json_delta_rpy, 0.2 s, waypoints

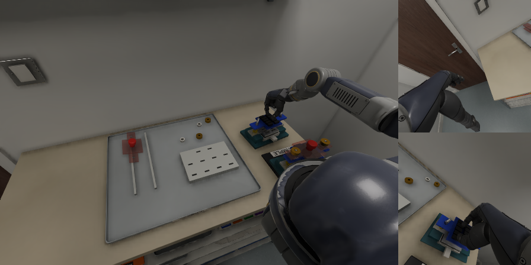R 415 -611 148, 3 -1 -100, 98 -18 3, 9, tips 14 30 125, 15 64 126, 7 45 64, -10 41 57, -22 41 52. L 367 450 346, 0 0 -100, -100 0 0, 96, tips 15 12 123, 21 -106 124, 4 -106 125, -13 -107 122, -28 -104 102. Base. Head -34 44. Camera 99 -47 605, 59 -41 -70, -57 -83 0

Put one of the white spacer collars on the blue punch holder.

{"right": {"position": {"x": 34.1, "y": 26.7, "z": 17.2}, "rotation": {"roll": 0.4, "pitch": 0.3, "yaw": 0.2}, "grip": 0.21, "thumb": {"thumb_x": 0.0, "thumb_y": -8.2, "thumb_z": 0.0}, "index": {"index_x": -0.1, "index_y": 7.6, "index_z": 0.0}, "middle": {"middle_x": -1.0, "middle_y": -1.0, "middle_z": 5.5}, "ring": {"ring_x": 0.0, "ring_y": -1.0, "ring_z": 5.0}, "little": {"little_x": 0.5, "little_y": -1.0, "little_z": 4.5}}, "left": {"position": {"x": 0.5, "y": 0.6, "z": 0.5}}, "base": {"forward": 0.1, "left": 0.7, "turn_left": 0.1}}
